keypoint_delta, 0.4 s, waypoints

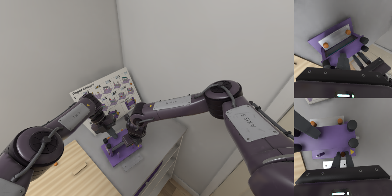R -80 662 419, -18 95 23, 78 0 62, 15. L -169 621 433, 47 87 -13, 88 -44 18, 0. Base. Camera 735, 0 64 77, 100 0 0

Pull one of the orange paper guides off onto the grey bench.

R500489499504499503494499495 L501511499501499501493503499 B500500500
